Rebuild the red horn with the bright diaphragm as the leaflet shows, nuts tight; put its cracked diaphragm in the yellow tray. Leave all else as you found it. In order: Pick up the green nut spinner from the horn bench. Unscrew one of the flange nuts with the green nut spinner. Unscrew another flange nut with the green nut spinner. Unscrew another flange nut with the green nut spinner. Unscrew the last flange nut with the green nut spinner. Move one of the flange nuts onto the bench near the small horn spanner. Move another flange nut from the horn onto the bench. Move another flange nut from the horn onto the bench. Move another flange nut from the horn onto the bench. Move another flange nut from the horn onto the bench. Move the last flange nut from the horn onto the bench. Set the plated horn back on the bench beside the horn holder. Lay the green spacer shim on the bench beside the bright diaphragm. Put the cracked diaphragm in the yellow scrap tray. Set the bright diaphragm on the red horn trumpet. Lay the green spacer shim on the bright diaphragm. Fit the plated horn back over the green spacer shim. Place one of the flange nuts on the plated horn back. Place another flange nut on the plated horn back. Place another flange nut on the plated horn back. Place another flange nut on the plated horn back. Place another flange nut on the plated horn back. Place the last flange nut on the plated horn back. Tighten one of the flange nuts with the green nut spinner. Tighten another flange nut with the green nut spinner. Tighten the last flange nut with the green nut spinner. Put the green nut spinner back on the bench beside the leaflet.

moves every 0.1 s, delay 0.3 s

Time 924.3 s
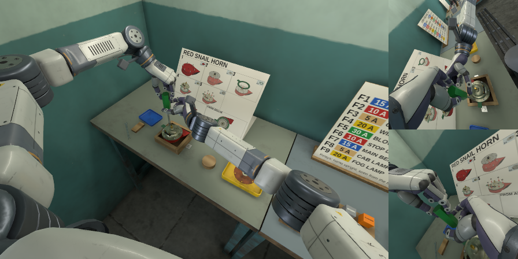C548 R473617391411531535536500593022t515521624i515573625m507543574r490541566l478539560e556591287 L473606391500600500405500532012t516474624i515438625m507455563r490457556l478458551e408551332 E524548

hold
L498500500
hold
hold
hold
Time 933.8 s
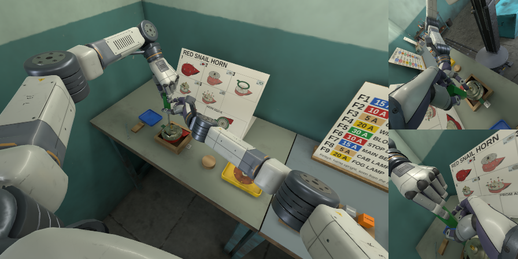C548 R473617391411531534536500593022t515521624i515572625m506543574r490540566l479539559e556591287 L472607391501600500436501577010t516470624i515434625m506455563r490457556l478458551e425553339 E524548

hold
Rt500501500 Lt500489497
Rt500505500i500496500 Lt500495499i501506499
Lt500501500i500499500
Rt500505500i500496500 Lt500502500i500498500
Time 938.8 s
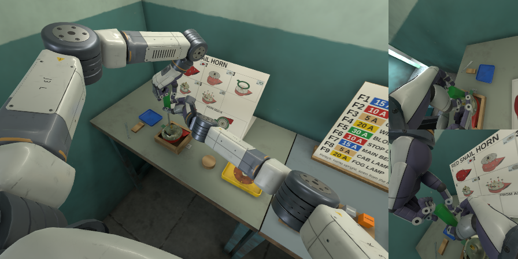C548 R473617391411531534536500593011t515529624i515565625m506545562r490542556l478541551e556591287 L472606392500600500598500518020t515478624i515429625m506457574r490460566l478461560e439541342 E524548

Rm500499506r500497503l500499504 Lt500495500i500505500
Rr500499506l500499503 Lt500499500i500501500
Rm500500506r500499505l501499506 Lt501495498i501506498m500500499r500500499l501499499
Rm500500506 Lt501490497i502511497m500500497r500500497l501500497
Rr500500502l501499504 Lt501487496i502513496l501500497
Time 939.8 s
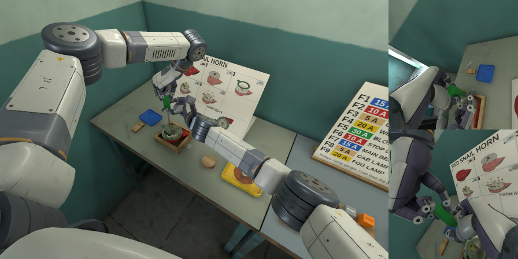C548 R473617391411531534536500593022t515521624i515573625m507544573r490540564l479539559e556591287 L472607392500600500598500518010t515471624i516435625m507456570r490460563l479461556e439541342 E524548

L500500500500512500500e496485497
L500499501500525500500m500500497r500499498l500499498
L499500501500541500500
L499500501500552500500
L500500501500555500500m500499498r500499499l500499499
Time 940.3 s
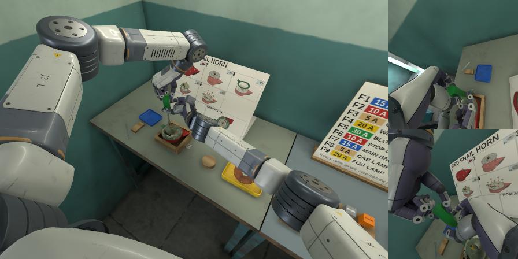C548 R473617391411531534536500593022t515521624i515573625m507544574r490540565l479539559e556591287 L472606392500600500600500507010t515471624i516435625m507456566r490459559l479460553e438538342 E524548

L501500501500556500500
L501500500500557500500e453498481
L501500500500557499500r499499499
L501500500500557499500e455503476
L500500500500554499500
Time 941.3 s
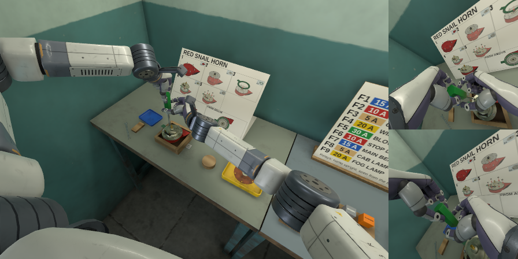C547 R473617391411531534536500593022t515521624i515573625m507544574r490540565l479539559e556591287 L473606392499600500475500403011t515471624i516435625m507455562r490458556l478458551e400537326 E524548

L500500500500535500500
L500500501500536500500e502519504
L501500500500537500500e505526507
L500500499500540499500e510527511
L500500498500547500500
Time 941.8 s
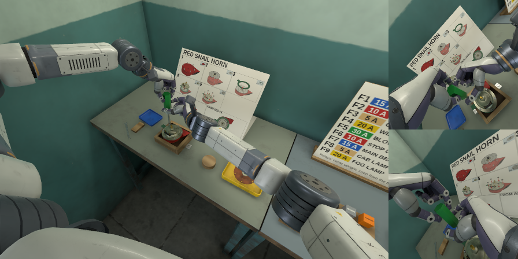C547 R473617391411531535536500593022t515521624i515573625m507544574r490540565l479539559e556591287 L473606392499600500421499438011t515471624i516435625m507455562r490458556l478458551e395540322 E524548

L499500499500553500500
L500500499500556500500
L500500499500557500500
R501500500 L500500499500557500500e558500527
L499500499500550501500
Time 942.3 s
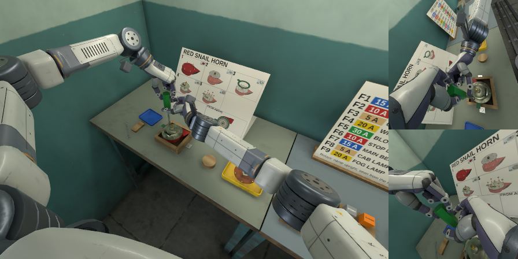C548 R473616391411531535536500593022t515521624i515573625m507544574r490540565l479539559e557591287 L473606391500600500401500514011t515471624i516435625m507455562r490458556l478458551e404551329 E524548

L499499500500529501500
hold
R499500500
L499500500500501501500
hold
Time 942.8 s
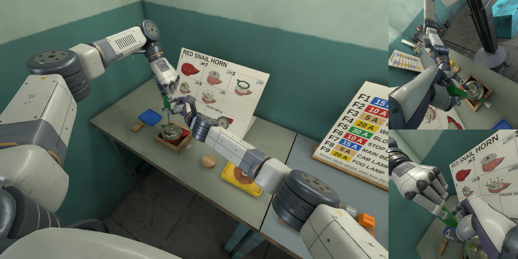C548 R473617391411531534536500593022t515521624i515573625m507544574r490540565l479539559e556591287 L473606391501600500437501578011t515471624i516435625m507455562r490458556l478458551e426552340 E524548

hold
Rt500503500i500497500 Lt501490497i501510497
Rt500505500i500496500 Lt500496499i500504499
Ri500496500 Lt500501500i500499500
Rt500504500i500495500 Lt500503500i500497500
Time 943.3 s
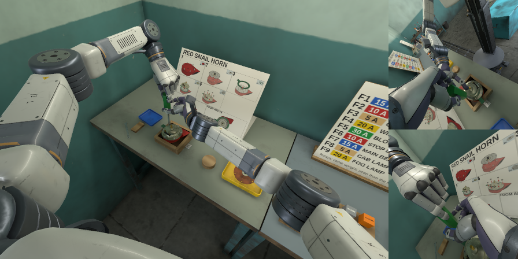C548 R473617391411531534536500593022t515521624i515573625m507544574r490540565l479539559e556591287 L473606391500600500438500579011t515471624i516435625m507455562r490458556l478458551e427552340 E524548

R501500500t500503500i500496500 Lt500504500i500496500
Rt500504500i500495500 Lt500507500i500493500m500501504r500501502l500501501
Rt500504500i500495500 Lm500502507r500502506l501502505
Rt500501499i500497499 Lm500501509l500501504
Rt501506498i501493498m500500499r500501499l500500499 Ll500501503
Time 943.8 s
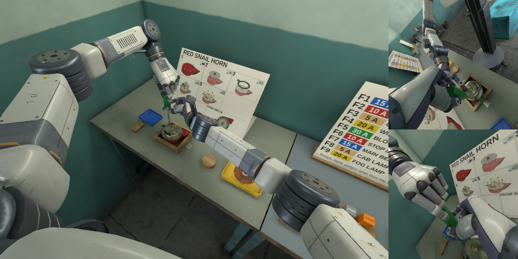C548 R474617391411531534536500593013t515527624i515566625m507544574r490540565l479539559e556591287 L473606391500600500438500579017t515475624i515431625m507455563r490458556l478459551e428552340 E524548

Rt501512497i502489497m500500497r500500497l500500497 Lm500499504r500500502l500500502
Rt501513497i502489497l501500497 Lm500499503r500500502
Rt501513497i501488497m500500497r500500497 Ll501500502
Ri501488496m500500497r500500497l501501497 L500499500500499500500r500500502
Rm500500497 L500500500500492500500r500500502l500500502
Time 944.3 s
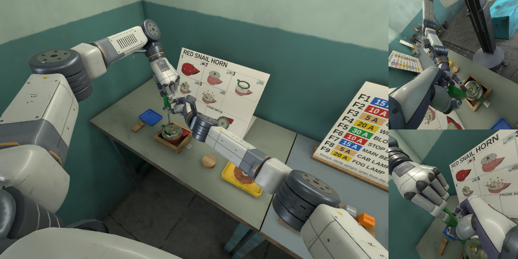C548 R474617391411531534536500593011t515528624i516564625m507544572r490540564l479539558e557591287 L473606391500600500438500579023t515480624i515426625m507457573r490460563l478460556e428552340 E524548

Rm500500497r500500497l500500498 L500500500500482500500l500500502
Rm500500497r500501497l500500498 L500501501500467500500r500500501e464496487
L499500501501453500500
Rm500500497l500501498 L499500500500445500500
Rm500500497r499501498 L500499500500443499500
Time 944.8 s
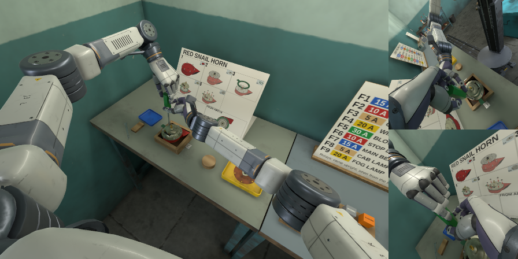C548 R474617391411531534536500593011t515528624i515564625m507544567r490540559l479540554e556591287 L473606391500600500425500567024t515480624i515426625m507456574r490460565l478461559e424552339 E524548

L501499500501446499500
L501499501501452499500e469491478
Rm500501499r500502499l500501499 L501500501501456499500
L501500501500459499500
L500500500500461500500
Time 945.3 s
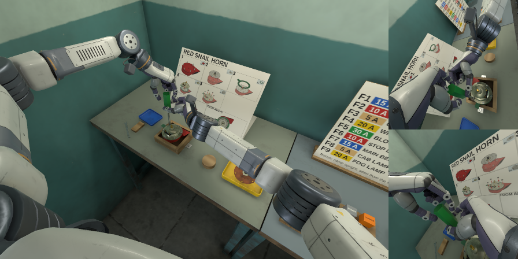C548 R474616391411531534536500593011t515528624i515564625m507544563r490541556l479541552e557591287 L473606391499600500402499479024t515480624i515426625m507456574r490460566l478461560e401550327 E524548

L500500500500461500500
L500500500500460500500
L500500501500460500500
L500500501500457500500
L500500501501450500500e523496518
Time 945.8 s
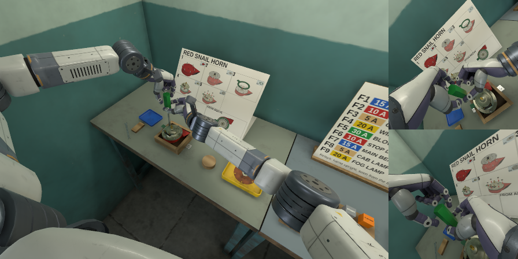C548 R474617391411531534536500593011t515528624i515564625m507545562r490543556l478542551e556591287 L473607392500600500440500420024t515480624i515426625m507456574r490460566l478461560e394547322 E524548

L500500501501444500500
L500499501500443500500
L500500500500442501500e546497527
L500500500499443501500
L500500500499443501500
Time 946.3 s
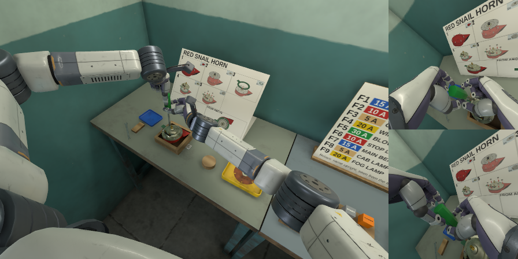C547 R474617391411531534536500593011t515528624i515564625m507545562r490543556l478542551e556591287 L473607392501600500520500402024t515480624i515426625m507456574r490460566l478461560e402546328 E524548

L500501499499442500500e547504518
L500501499499442501500e548490514
L500501499499443501500e549480511
L500498500500453501500e538482506
L500498500500475500500
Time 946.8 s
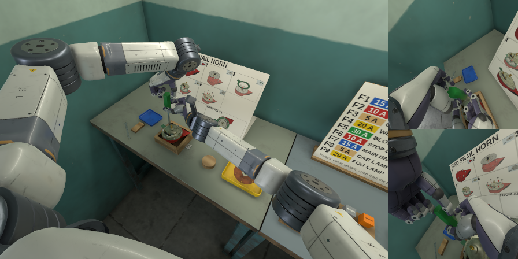C548 R474617391411531534536500593011t515528624i515564625m507545562r490543556l478542551e556591287 L472607392501600500594499465024t515480624i515426625m507456574r490460566l478461560e424547339 E524548

hold
hold
L500500500500500500500
hold
Rt500510498i501491498 Lt500496500i500504500
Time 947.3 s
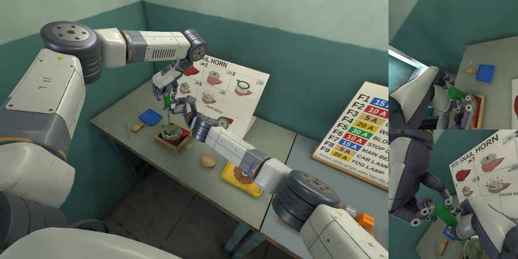C548 R474617391411531534536500593011t515528624i515564625m507545562r490543556l478542551e556591287 L472606392500600500598500518024t515480624i515426625m507456574r490460566l478461560e439541342 E524548

Rt500504499i501496499
Rt500499500i500501500 Li500504500
Rt500497500i500503500 Lt500497500i500504500
Rt500495500i500505500 Li500504500
Rt500494500i500507500m500499505r500499502l500499501 Lt500497500i500504500
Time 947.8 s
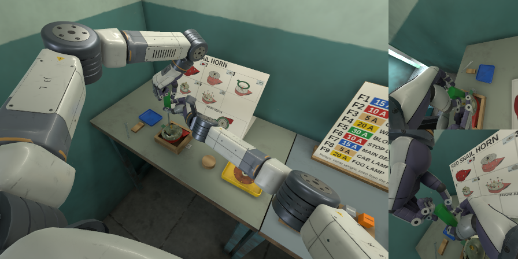C548 R474617391411531534536500593012t515528624i515565625m507545562r490543556l478542551e556591287 L473606392500600500598500518019t515477624i515429625m507456574r490460566l478461560e439541342 E524548

Ri500505500m500499506r500498506l501498505 Lt500497500i500505500
Rm500500506r500499505l500499504 Lt500497500i500505500
Rm499500506r500499503l500499503 Lt500501500i500501500
Rm499500505r500498504l500500502 Lt500496499i500504498m500500499
Rm500499504 Lt500491498i501509497m500500497r500500497l501500498
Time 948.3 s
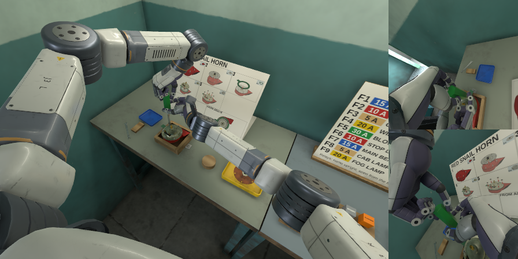C548 R474617391411531534536500593022t515521624i515572625m507544567r490541560l479540554e556591287 L473606392500600500598500518013t515474624i515435626m507456574r490460566l478461560e439541342 E524548

Rm500500502l501500502 Lt501487497i502512497
Rr500500502 Li502511497m500500497r500500497l501499497
Rm500500501l500500502 Lt501487497m500500497r500500497
Rr500501501l500500502 Lm500500497l501500498
Rr500501501 Lm500500497r500500497l500500498
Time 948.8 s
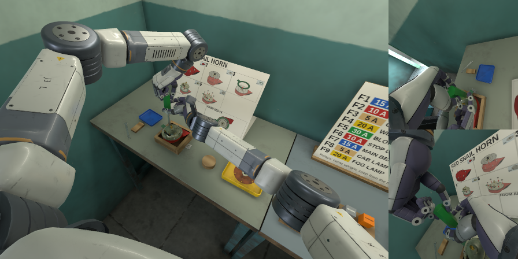C548 R474617391411531534536500593022t515521624i515573625m506544573r490539564l479540557e556591287 L473606392500600500598500518012t515473624i515437625m507456572r490460563l479460558e439541342 E524548

L500500500500501500500i501511497m500500497l500500498
L500500500500509500500m500500497r500499497l500500498
L499500501500519500500
L499500502500533500500m500500497r500499498l500499498e481489495
L499500502500545500500
L500500502500551500500
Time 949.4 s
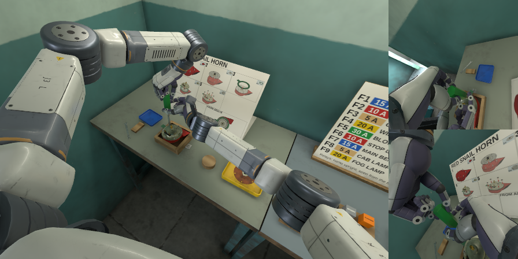C548 R474617391411531534536500593022t515521624i515573625m506543574r490540566l478540559e556591287 L472606392500600500599500513011t515472624i515436625m507456566r490460559l479460554e438540342 E524548

L501500501500552500500m500499499r500499499l500499499e461492487
L501501501500553500500
L501500501500553500500
L501500500500552500500i502512496r500499499e458502480
L501501500500552500500
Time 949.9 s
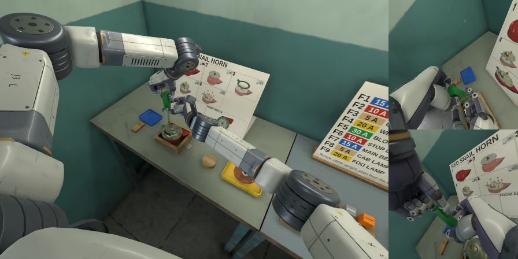C547 R474617391411531534536500593022t515521624i515573625m506543574r490540566l478540559e557591287 L472606393500600500581500441011t515472624i515436625m507455563r490458557l478459552e423536338 E524548

L501501500500552499500
L501500500499552499500e468507479
L501500500500547499500
L501500500500541499500
L501501500500538499500
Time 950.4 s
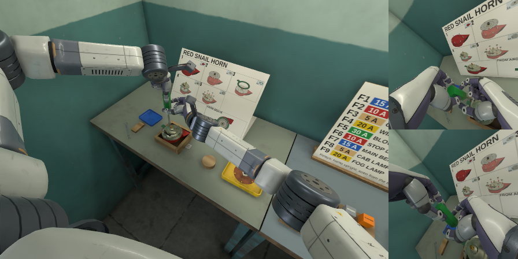C547 R474617391411531534536500593022t515521624i515573625m506543574r490540566l478540559e556591287 L473606393499600500501500400012t515472624i515436625m507455563r490457556l478458551e403537328 E524548

L501500500500537499500
L500500500500536500500
L500500500501536500500e502518504
L501500499500539500500e506525507
Re500501500 L500501498500541500500e512527511
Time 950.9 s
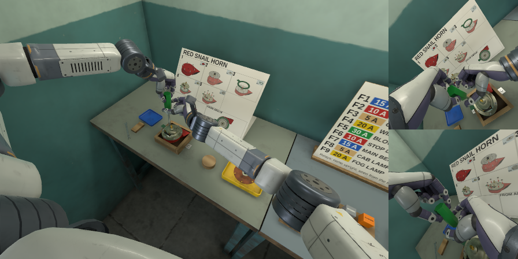C547 R474617391411531534536500593022t515521624i515573625m506543574r490540566l478540559e556591287 L474606392500600499432500427012t515472624i515436625m507455563r490457556l478458551e396540323 E524548

L501500498500532499500
L500500499500516499500
hold
hold
hold
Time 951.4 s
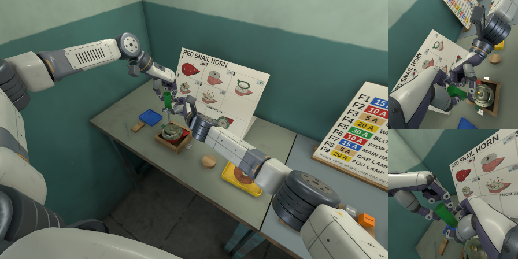C548 R474617391411531534536500593022t515521624i515573625m506543574r490540566l478540559e556591287 L474606391500600500402500481012t517472624i515436625m507455563r490457556l478458551e400550326 E524548

hold
Lt498488497
hold
R499500499
hold
hold
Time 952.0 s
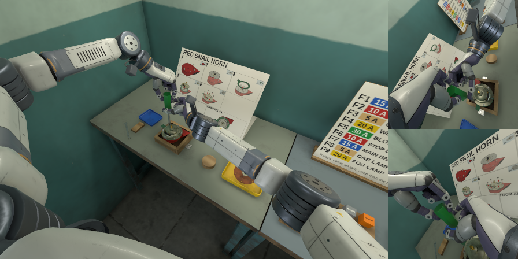C548 R474617391411531534536500593022t515521624i515573625m506543574r490540566l478540559e556591287 L474606391500600500401500485012t517472624i515436625m507455563r490457556l478458551e400550327 E524548

hold
Rt500505500i500496500 Lt498492498i501508498
Lt499498500i500502500
Ri500495500 Lt500502500i500499500
Rt500504500i500495500 Lt500504500i500497500
Ri500495500 Lt500507500i500493500m500500501r500500501l500500501
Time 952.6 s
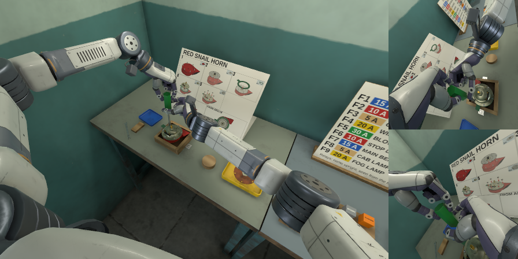C548 R473617391411531534536500593019t515523624i515571625m506543574r490540566l478540559e556591287 L474606391500600500401500485012t517472624i515436625m507455563r490457556l478458551e400550327 E524548

Rt500503500i500495500 Lt499507500i500492500m500501505r500500503l500502503
Rt500499500i500499500 Lt499504500m499500506r500501503l501503505
Rt500505499i500495499m500500499r500500499 Lm499500506r500502506l501501504
Rt501510497i501491497m500500497r500500497l500500498 Lt499500500m500500505r500501504l500500503
Rt501513496i502488496l501500497 Lm500501504r500500504l500500503
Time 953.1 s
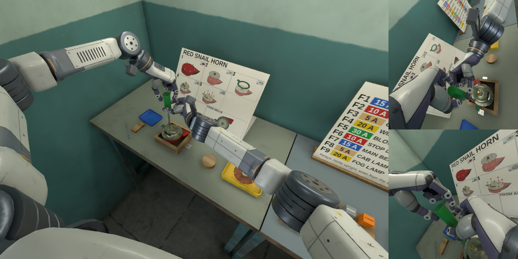C548 R473617391411531534536500593013t515527624i515566626m506543574r490540566l478540559e556591287 L474606391500600500401500485023t516480624i515428625m507455566r490457558l478459553e400550327 E524548

Rt501512497m500500497r500500497 Lm500501504r500500502l500500502
Rt501512497i502488497m500500497r500500497l501501498 Lm500500502r500500502
Rm500500497r500500497l500500498 L500500500500497500500m500500501r500500502l501500501
Rm500500497r500500497l500500498 L500500500500488500500
L499500500500478500500r500501501
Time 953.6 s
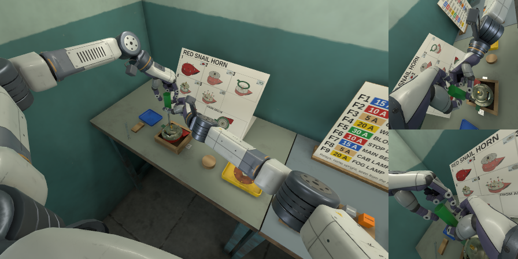C548 R473617391411531534536500593011t515528624i516564625m506543571r490540563l479540556e556591287 L474606391500600500401500486024t515480624i515426625m506456573r490459564l478460558e400550327 E524548

Rm500500497r500501497l500501498 L498500500500469500500r500501501l500501501
L499499500501464500500
Rm500500497l500501498 L499499500501462500500
R500500500r499501498l500501498 L500499501500461500500
L500500501500460500500
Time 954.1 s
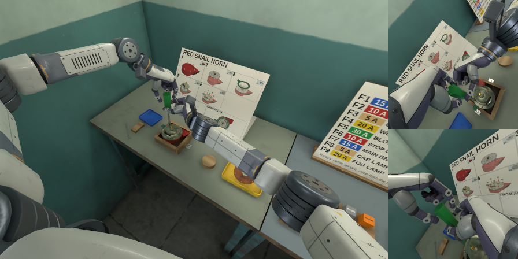C548 R473617391411531534536500593011t515528624i516564625m507544566r491541559l479541553e556591287 L473607391500600500412500453024t515480624i515426625m506456574r490460566l479461560e396549324 E524548

R499500500m500501499e499500500 L499500501500457500500e505507504
Rr500502499e500499501 L498500501500452500500
L498501501500448500500
L499500501501445500500
L500500501500445500500
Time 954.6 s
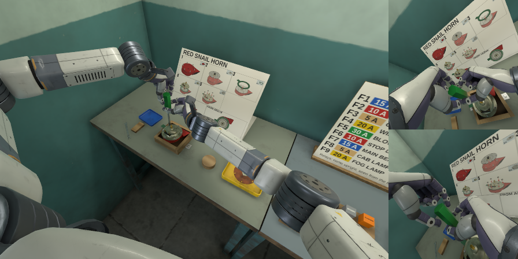C547 R473617391411531534536500593011t515528624i516564625m507544564r490542556l478542551e556591287 L473606391500600500465500406024t515480624i515426625m506456574r490460566l479461560e394548322 E524548

L500500501500444501500e542499526
L500500500500456501500
L500499500500477501500
L499500499
hold
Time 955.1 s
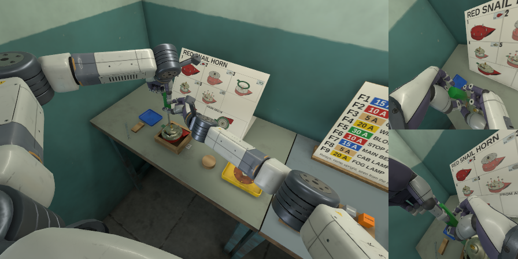C548 R473617391411531534536500593011t515528624i516564625m507545563r490543556l478542551e556591287 L472607392501600501556500417024t515480624i515426625m506456574r490460566l479461560e409550332 E524548

hold
hold
hold
Rt501506499i501494499 Lt500495500i500505500
Rt499500500i500499500
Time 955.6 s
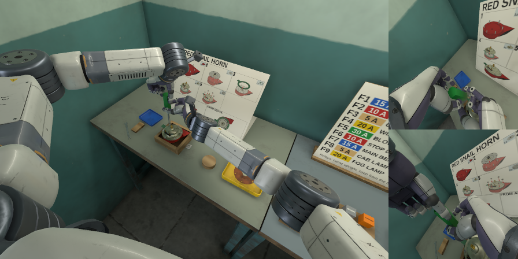C548 R473617391411531534536500593011t515528624i516564625m507545563r490543556l478542551e556591287 L472606392500600500565500424024t515480624i515426625m506456574r490460566l479461560e414550335 E524548

Rt500498500i500502500 Li500505500
Rt500496500i500504500 Lt500501500i500505500
Rt500494500i500507500m500499503r500499502l500499501 Li500505500
Rm500500506r500496503l500500503 Li500505500
Rm500499507r500499505l500499503 Li500505500
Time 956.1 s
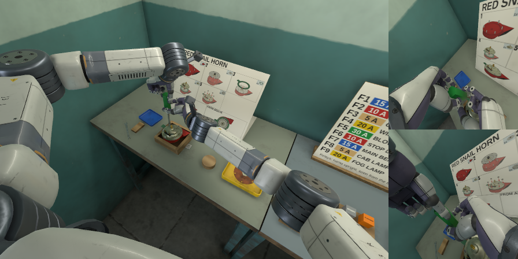C548 R473617391411531534536500593013t515527624i516566626m507545563r490543556l478542551e556591287 L472606392500600500565500424018t515477624i515431625m506456574r490460566l479461560e414550335 E524548

Rm500500506r500499503l501498506 Li500505500
Rm500500505r500501505 Li501506500
Rl500500503 Li501506500
Rr500501503l500500502 Lt500496500i500503499
Rr500500502 Lt501490499i501506498m500500499r500500498l500499498
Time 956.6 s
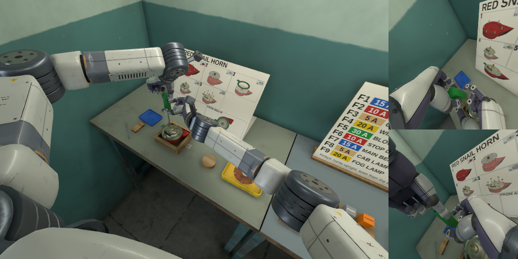C548 R473617391411531534536500593022t515521624i516573626m507543571r490541561l478540556e556591287 L472606392500600500565500424016t515479624i515438626m506456574r490460566l479461560e414550335 E524548

Lt501485497i502510496m500500497r500500497l501500497
Lt501485497i502512496l501499497
Rr500499501 Lt501485497i502514495m500500497r500500497l501499497
Lm500500497r500500497
Lm500500497r500500497l500500498
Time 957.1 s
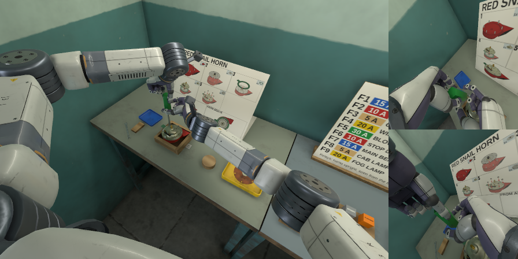C548 R473617391411531534536500593022t515521624i516573626m507544574r490541565l478539559e556591287 L472606392500600500565500424013t515477624i516440626m506456572r490460564l479461558e414550335 E524548

Lm500500497r500500497l500500498
R502500499
R506500498 L499500501500501500500m500500497r500499497l500499498
R513500495
R519500493 L500500501500501500500
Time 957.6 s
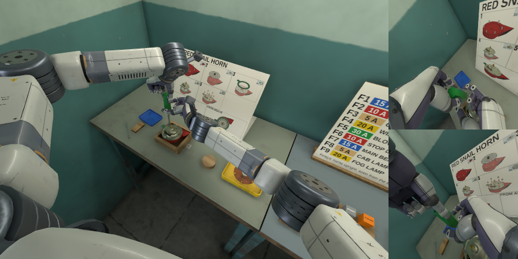C548 R473617391411531534536500593022t515521624i516573626m507544574r490540566l478539559e556591287 L472606392500600500565500424013t515476625i516440626m507456568r491460560l479460554e414550335 E524548

R523500492 Lm500500497r499499499l500499498
R524500491
R521500492
R515500494 Lm500499499r500499499
R508500497
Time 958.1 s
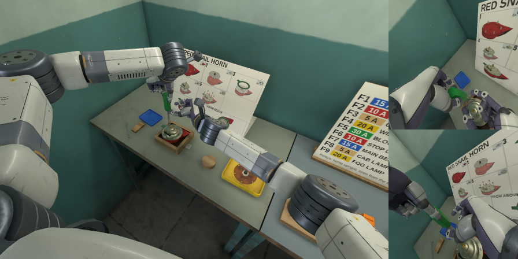C548 R481617388411531535537500593022t515521624i516573626m507544574r490540566l478539559e565593285 L472606392500600500563500423013t515476625i516440626m507456564r490459557l478458552e414550335 E524548

R503500498
hold
hold
hold
hold
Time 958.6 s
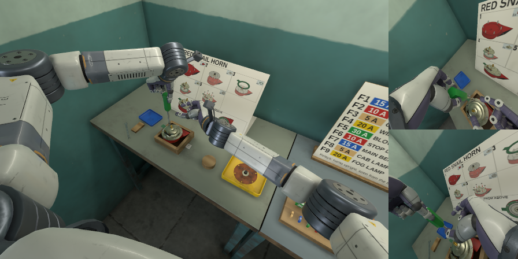C548 R487617386411531535536500593022t515521624i516573626m507544574r490540566l478539559e573594283 L472606392500600500563500423014t515476625i516440626m507455562r490458556l478458551e414550335 E524548

hold
L499501499
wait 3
L500500501500510500500t501483496i503516494r500499500
L500500502500521500500t501481495i503519493e484496493
R501500499 L500501502500533500500t501480495
L501501501500538500500i503520493
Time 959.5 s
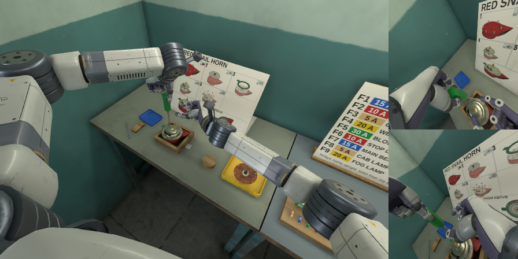C547 R487617386411531534536500593022t515521624i516573626m507544574r490540566l478539559e573594283 L472606392500600500563500423014t515476624i516440626m507455562r490458556l478458551e413550335 E524548

L501500500500527500500
hold
hold
hold
Lt498481495i504520492
